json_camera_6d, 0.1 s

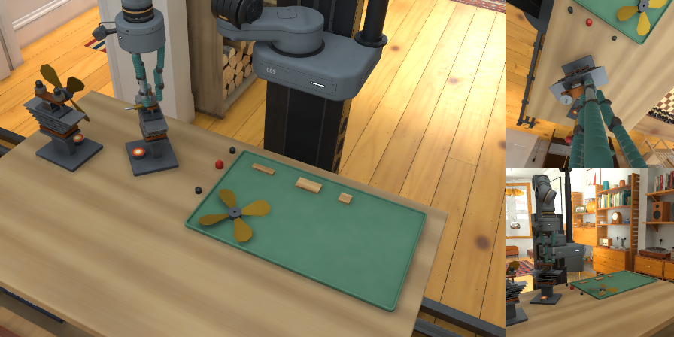R -239 -169 1209, -2 74 67, 67 51 -54, 25. Base. Camera 899, 3 -74 -67
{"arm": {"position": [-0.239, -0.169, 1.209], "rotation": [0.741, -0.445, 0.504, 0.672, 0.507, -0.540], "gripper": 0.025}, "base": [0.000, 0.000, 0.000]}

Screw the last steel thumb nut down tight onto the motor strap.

{"arm": {"position": [-0.239, -0.169, 1.209], "rotation": [0.707, -0.470, 0.529, 0.708, 0.486, -0.513], "gripper": 0.019}, "base": [0.000, 0.000, 0.000]}
